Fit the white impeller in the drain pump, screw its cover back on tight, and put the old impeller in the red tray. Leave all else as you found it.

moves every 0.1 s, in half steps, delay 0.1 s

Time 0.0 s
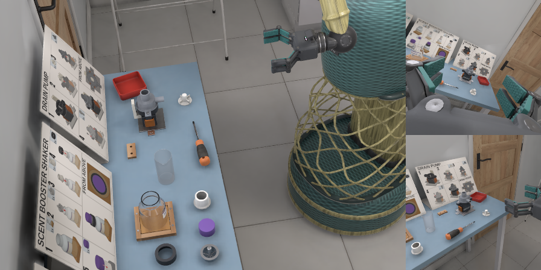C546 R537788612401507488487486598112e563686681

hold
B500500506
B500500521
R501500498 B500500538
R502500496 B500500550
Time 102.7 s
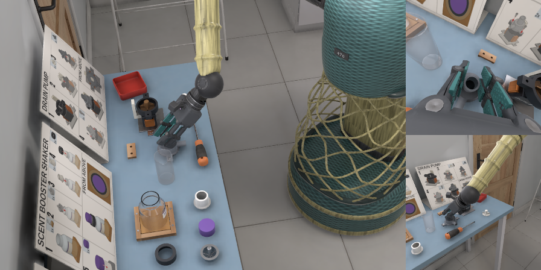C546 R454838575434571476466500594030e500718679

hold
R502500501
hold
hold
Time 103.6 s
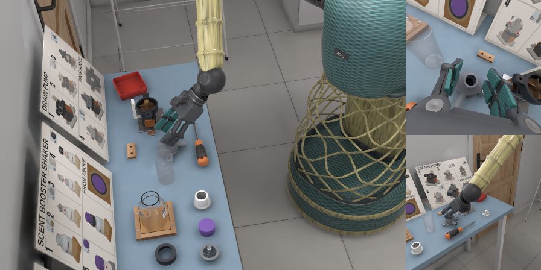C546 R458830578434571476465500594050e503711686

R480438584e508464603
R467450600e501474613
R464464607e497484617
R465478604e497492608
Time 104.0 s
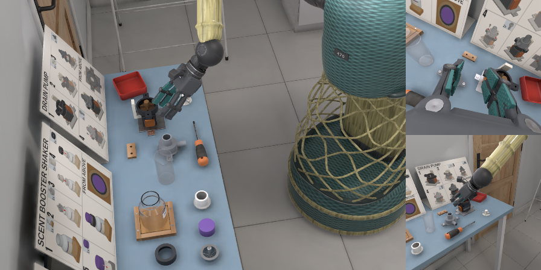C546 R453817597434571475466500594050e504705710

R472490582e498498584
R480494557e499500555
R490496529
R497500510
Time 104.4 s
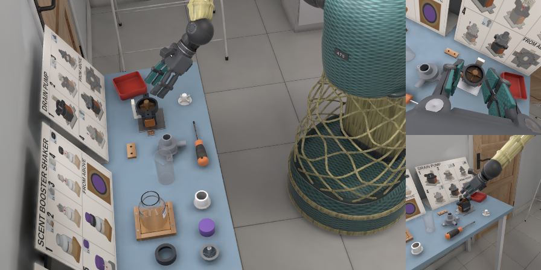C546 R448815612434571475465500594050e503705723

R499500502
hold
hold
hold
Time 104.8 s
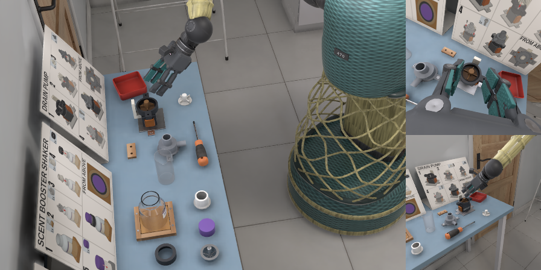C546 R447815614434571476466500594050e504705724

R483516494500500500492
R468534488
R463542485
R466536487e472528479
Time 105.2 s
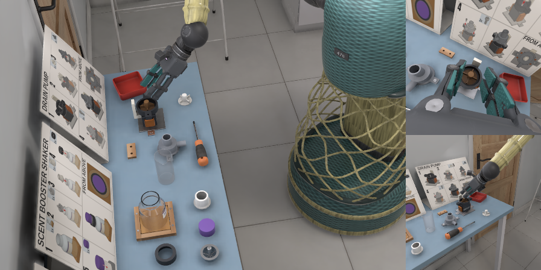C546 R443820612434571476466500594042e501707721

R473530491
R478524491
R488514494
R496506498
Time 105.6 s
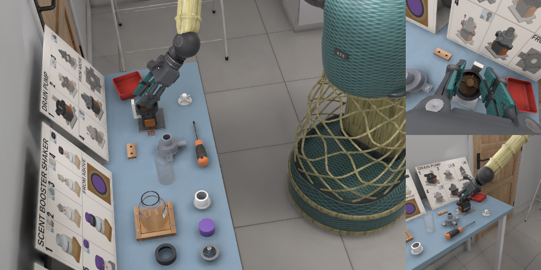C546 R437826610434571476466500594042e496712717

hold
hold
hold
R500498500500500500460
R500498500500500500460
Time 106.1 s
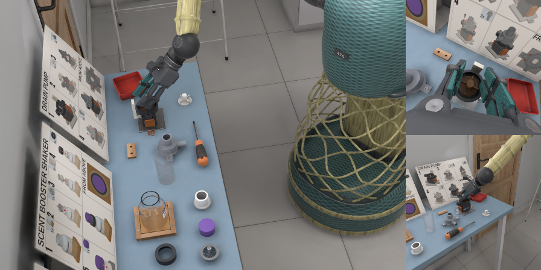C546 R437827610434571476466500594042e496713716

R501500498500500500460
R501500498
hold
hold
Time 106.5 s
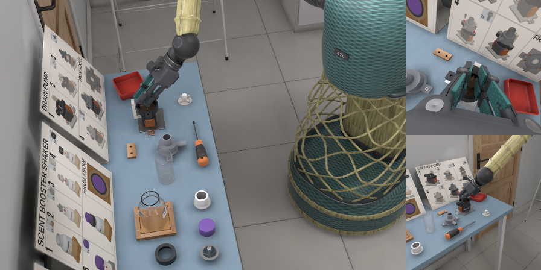C546 R437827610434571476466500594016e496712716

hold
hold
R500470500
R498442504e521478524
R492432521e522476540
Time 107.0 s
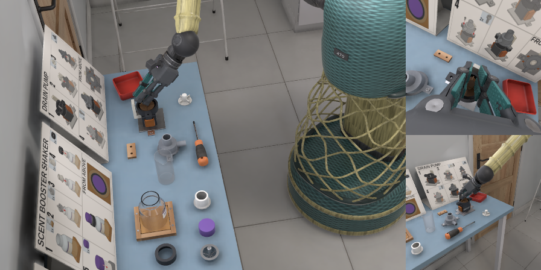C546 R436821610434571476466500594016e498710719

R481444542500502500500e520482553
R467468570500506500500e510494568
R457496593500508500500e499510578
R454526600499508502500e489522575
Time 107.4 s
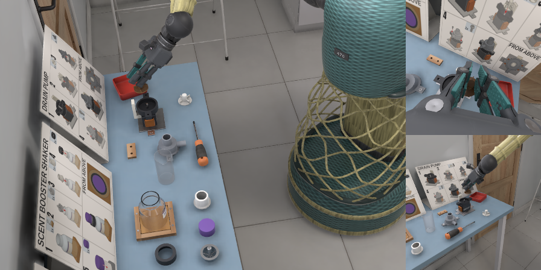C546 R431813622433571478468500595016e501708729

R455548598502508501500e481532564
R459558589502510501500e477536554
R462558579502508501500e476538546
R471548562500506500500
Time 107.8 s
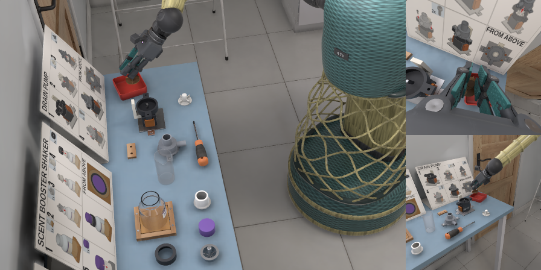C546 R421824642432571482474500597016e497714744

R484532541500504500500
R494516521
R498504508502502501500
R500500500
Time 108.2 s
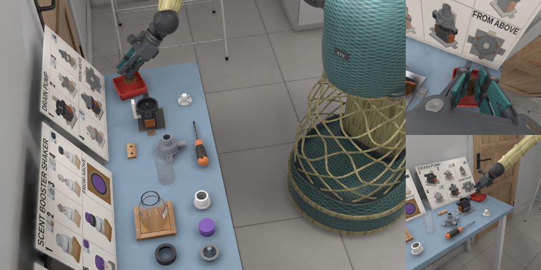C546 R417830651431571483476500597016e494720751

hold
hold
hold
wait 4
R503526499
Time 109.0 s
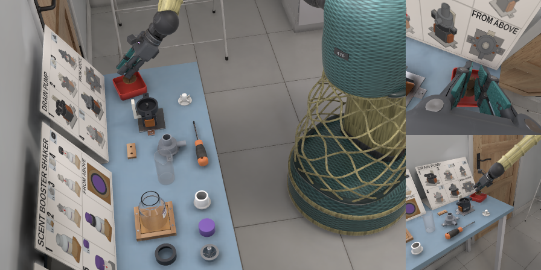C546 R417830650431571484477500597016e494719750

R503550499e473532495
R500554500
R500542500
R503520499
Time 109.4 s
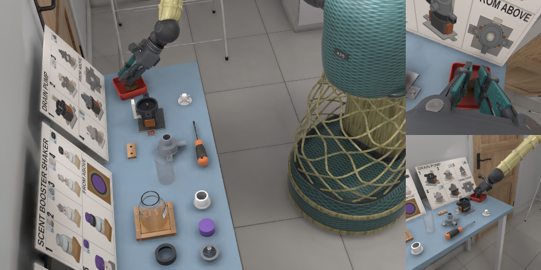C546 R417839650431571484477500597016e490724749

hold
hold
hold
R500502500500500500524
hold
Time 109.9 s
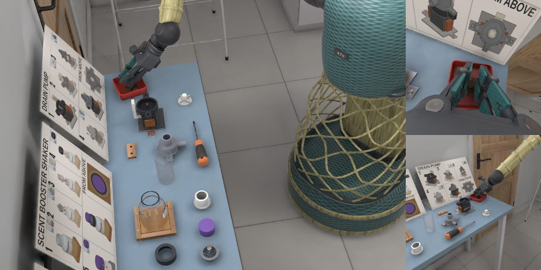C546 R417841650431571484477500597016e489726748

hold
hold
hold
hold
hold
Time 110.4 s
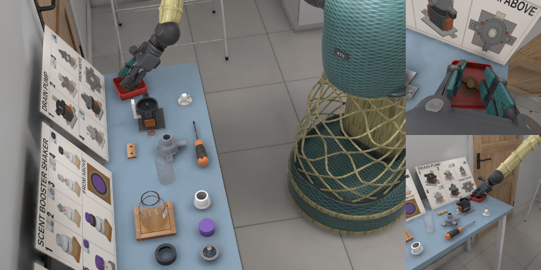C546 R417841650431571484477500597040e489726748

hold
R519474503
R540450505e531468523
R567442496500498500500e537464521
R587454483500496500510e536464509
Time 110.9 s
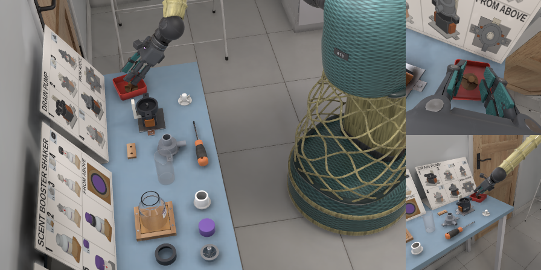C546 R423834651431570483476500597040e492722751

R602472471500494500500e530466495
R614482466500494500500e522468482
R620492462501492498500e516472472
R621500460501492498500e512476463
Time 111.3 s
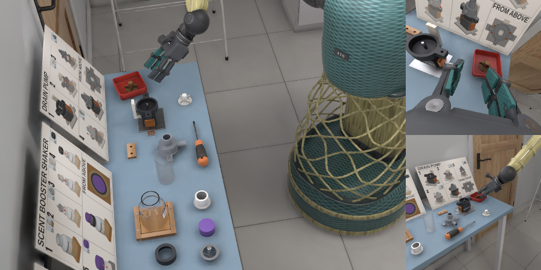C546 R446829645432570480472500596050e499715751

R616506462501492498500e509478455
R609508466500492500500e507480450
R588506473500494500500e505484455
R561506482e504490466
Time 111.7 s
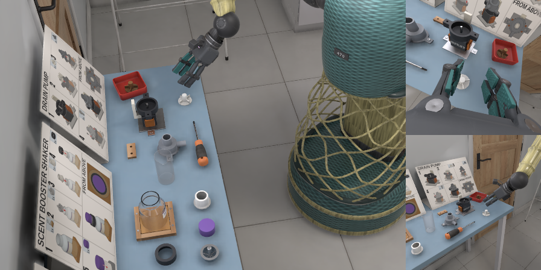C546 R471830637433570476467500594050e501710742

R530504490501498498500
R512502495
R504500497
hold
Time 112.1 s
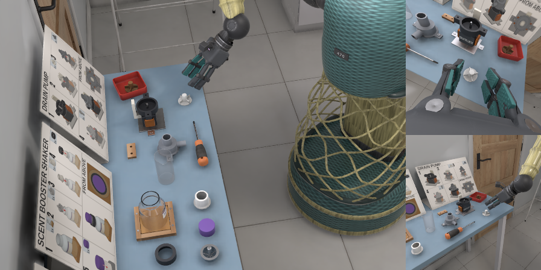C546 R477830635433571476466500594050e502708737

hold
hold
hold
R485516495500500500492
R469534491
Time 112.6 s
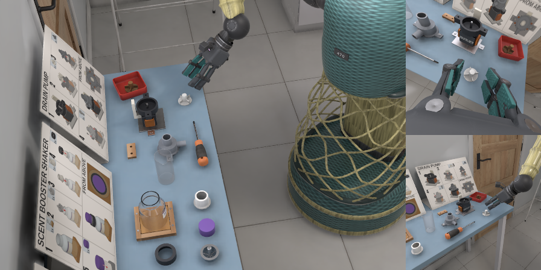C546 R476831635434571476465500594050e502708737

R463542488
R465536489e468530484
R473528491
R479524492
